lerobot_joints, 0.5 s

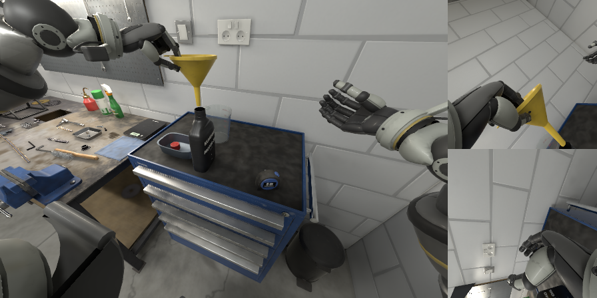R joints 45 27 -16 133 39 -61 147, 562 -61 1272, 38 85 37, 82 -12 -56, 45, tips 13 11 104, 18 68 105, 3 68 105, -11 68 102, -23 70 91. L joints 137 93 -97 128 88 -37 19, 508 284 1307, 60 -30 -74, -66 33 -67, 0, tips 13 -32 104, 20 -41 105, 6 -42 106, -9 -36 47, -18 -36 43. Torso joints 256. Camera 180 33 1369, 73 30 -62, 38 -93 0
{"right_j1.pos": 44.8, "right_j2.pos": 26.8, "right_j3.pos": -16.4, "right_j4.pos": 132.7, "right_j5.pos": 39.5, "right_j6.pos": -60.9, "right_j7.pos": 146.7, "right_grip.pos": 56, "right_thumb_x.pos": 12.9, "right_thumb_y.pos": 10.5, "right_thumb_z.pos": 104.1, "right_index_x.pos": 17.7, "right_index_y.pos": 68.1, "right_index_z.pos": 105.2, "right_middle_x.pos": 3.0, "right_middle_y.pos": 68.3, "right_middle_z.pos": 104.8, "right_ring_x.pos": -10.9, "right_ring_y.pos": 68.0, "right_ring_z.pos": 102.1, "right_little_x.pos": -23.5, "right_little_y.pos": 69.8, "right_little_z.pos": 91.4, "left_j1.pos": 136.7, "left_j2.pos": 93.1, "left_j3.pos": -97.5, "left_j4.pos": 127.6, "left_j5.pos": 87.9, "left_j6.pos": -37.1, "left_j7.pos": 18.5, "left_grip.pos": 0, "left_thumb_x.pos": 12.8, "left_thumb_y.pos": -31.7, "left_thumb_z.pos": 103.6, "left_index_x.pos": 19.9, "left_index_y.pos": -41.3, "left_index_z.pos": 104.6, "left_middle_x.pos": 5.6, "left_middle_y.pos": -41.7, "left_middle_z.pos": 105.6, "left_ring_x.pos": -8.7, "left_ring_y.pos": -35.8, "left_ring_z.pos": 46.8, "left_little_x.pos": -18.5, "left_little_y.pos": -35.7, "left_little_z.pos": 42.7, "t1.pos": 256.5}

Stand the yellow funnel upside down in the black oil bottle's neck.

{"right_j1.pos": 44.8, "right_j2.pos": 26.8, "right_j3.pos": -16.3, "right_j4.pos": 132.7, "right_j5.pos": 39.5, "right_j6.pos": -60.9, "right_j7.pos": 146.7, "right_grip.pos": 56, "right_thumb_x.pos": 13.0, "right_thumb_y.pos": 10.6, "right_thumb_z.pos": 104.1, "right_index_x.pos": 18.0, "right_index_y.pos": 67.6, "right_index_z.pos": 104.9, "right_middle_x.pos": 2.9, "right_middle_y.pos": 68.4, "right_middle_z.pos": 104.9, "right_ring_x.pos": -10.8, "right_ring_y.pos": 68.2, "right_ring_z.pos": 102.2, "right_little_x.pos": -23.5, "right_little_y.pos": 69.8, "right_little_z.pos": 91.4, "left_j1.pos": 134.5, "left_j2.pos": 94.7, "left_j3.pos": -98.9, "left_j4.pos": 129.2, "left_j5.pos": 84.1, "left_j6.pos": -33.0, "left_j7.pos": 18.3, "left_grip.pos": 0, "left_thumb_x.pos": 13.4, "left_thumb_y.pos": -56.9, "left_thumb_z.pos": 90.7, "left_index_x.pos": 16.6, "left_index_y.pos": -31.0, "left_index_z.pos": 99.6, "left_middle_x.pos": 3.3, "left_middle_y.pos": -26.8, "left_middle_z.pos": 95.7, "left_ring_x.pos": -9.0, "left_ring_y.pos": -35.2, "left_ring_z.pos": 46.7, "left_little_x.pos": -18.1, "left_little_y.pos": -35.7, "left_little_z.pos": 42.6, "t1.pos": 256.4}
